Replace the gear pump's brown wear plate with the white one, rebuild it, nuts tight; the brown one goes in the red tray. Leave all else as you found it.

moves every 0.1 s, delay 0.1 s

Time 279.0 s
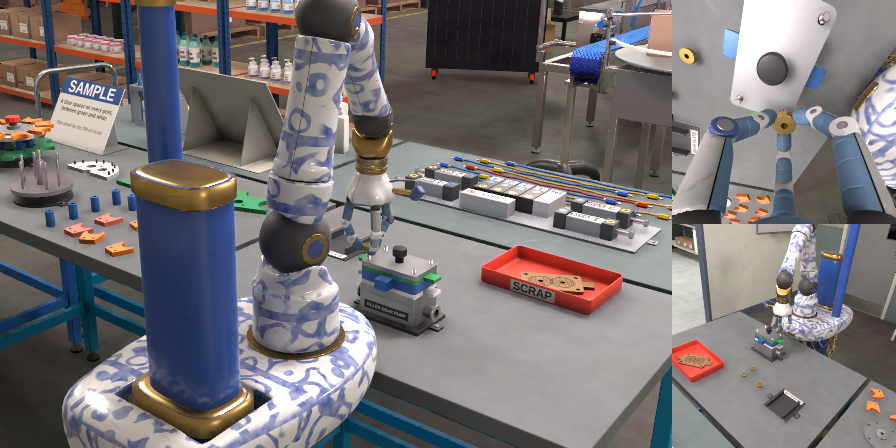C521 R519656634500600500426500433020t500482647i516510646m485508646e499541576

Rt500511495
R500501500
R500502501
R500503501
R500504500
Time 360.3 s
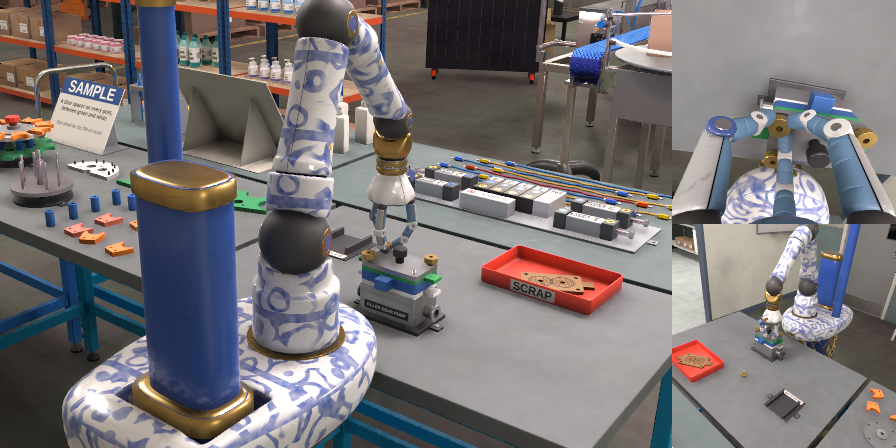C521 R529659646500600500553500415019t500480646i510507644m484512647e498546592

Rt500498500m498500500
Ri501501499m498500499
Rt500497500i502502500m497500500
Rt500495500i508505501m496500500
Rt500496500i509504502m495500500
Rt500499500m498500500
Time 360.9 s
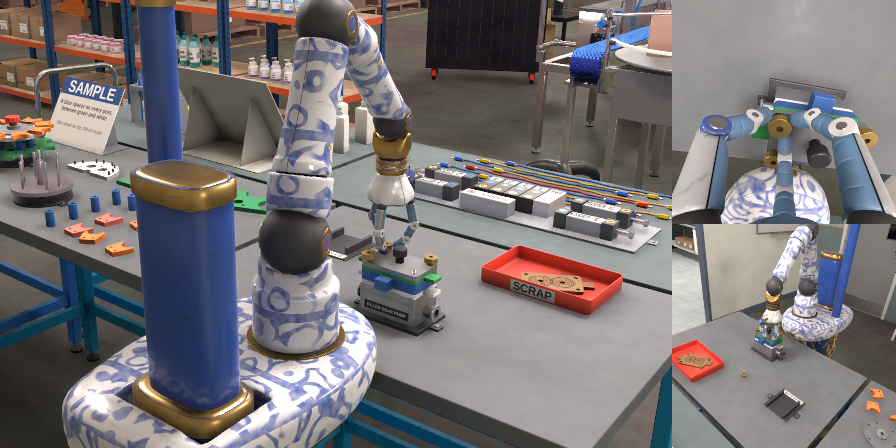C521 R529660646500600500553500415031t500475646i517511645m479513647e498546592

Ri504502501
R498495499i502501501
R496489498500499500500
R496484499500497500500
R498483500499495500500i501500500
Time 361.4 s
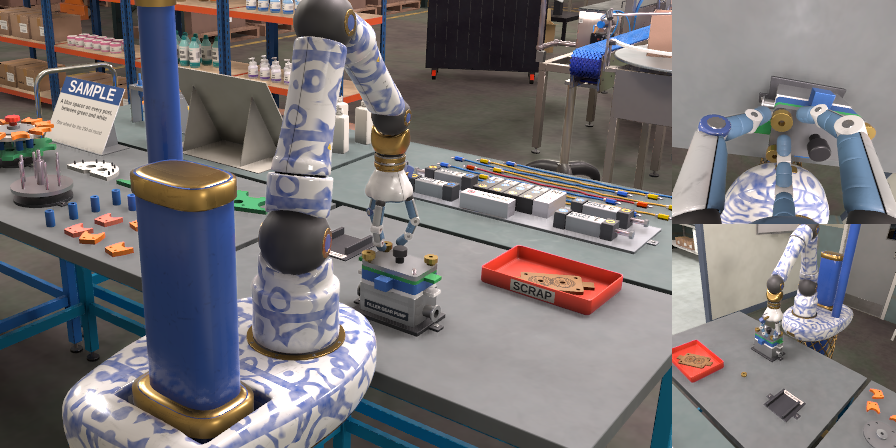C521 R528656646500600500554500416034t500475646i521512647m478513647e497544589

R502486504499491500500
R506490509500485500500
R513496518500474500500
R519502528500463500500
R524508534500453501500
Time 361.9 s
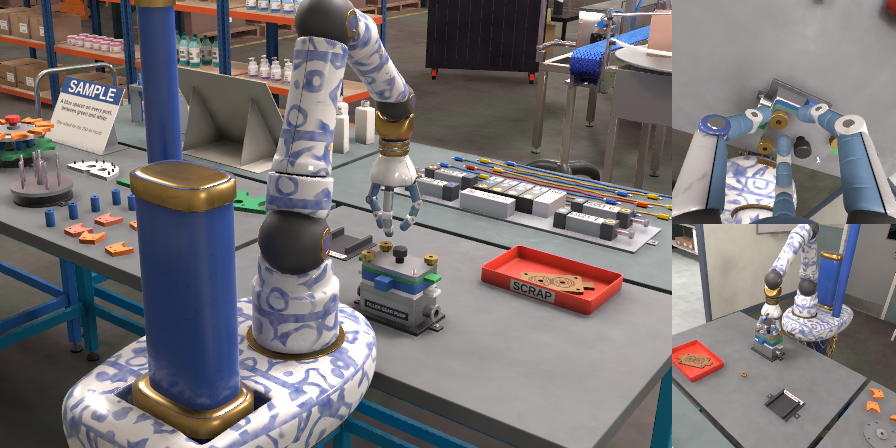C521 R532652653500600500582500442034t500475646i522512646m478513647e500546593

R526512537500448500500
R527516538501446500500
R526519538501445500500
R525522536501445500500
R523526534501445500500
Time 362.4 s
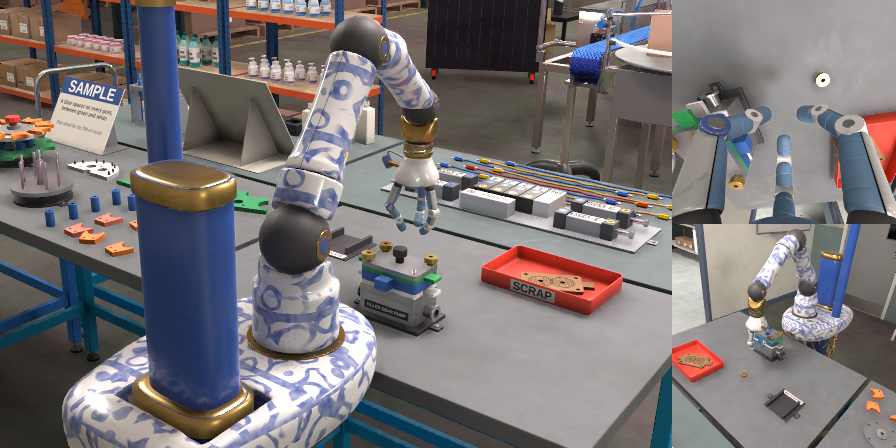C521 R546660672500600499594501535034t500475646i522512646m478513647e514560609

R519528528501450500500
R515528521501457500500
R509523513502468500500
R505516508502479500500
R503516505501481499500
